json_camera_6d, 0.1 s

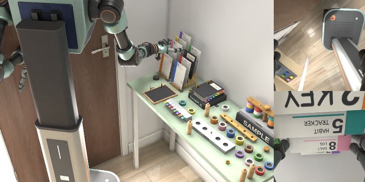R 238 -281 2097, 84 -20 50, -53 -49 69, 100, tips 0 -59 146, 12 58 147, -12 58 147. L -561 -4 1851, 1 82 58, 98 11 -16, 126, tips 0 75 145, 12 -74 147, -12 -74 147. Base. Camera 1206, -2 -81 -58
{"right": {"position": [0.238, -0.281, 2.097], "rotation": [-0.109, 0.848, 0.518, -0.527, -0.491, 0.694], "gripper": 0.100, "thumb": [0.000, -0.059, 0.146], "index": [0.012, 0.058, 0.147], "middle": [-0.012, 0.058, 0.147]}, "left": {"position": [-0.561, -0.004, 1.851], "rotation": [0.195, -0.569, 0.799, 0.981, 0.108, -0.162], "gripper": 0.126, "thumb": [0.000, 0.075, 0.145], "index": [0.012, -0.074, 0.147], "middle": [-0.012, -0.074, 0.147]}, "base": [0.000, 0.000, 0.000]}

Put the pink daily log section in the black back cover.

{"right": {"position": [0.242, -0.317, 2.073], "rotation": [-0.108, 0.848, 0.518, -0.527, -0.491, 0.694], "gripper": 0.085, "thumb": [0.000, -0.046, 0.147], "index": [0.012, 0.049, 0.148], "middle": [-0.012, 0.049, 0.148]}, "left": {"position": [-0.561, -0.004, 1.851], "rotation": [0.195, -0.570, 0.798, 0.981, 0.108, -0.162], "gripper": 0.126, "thumb": [0.000, 0.075, 0.145], "index": [0.012, -0.074, 0.147], "middle": [-0.012, -0.074, 0.147]}, "base": [0.000, 0.000, 0.000]}
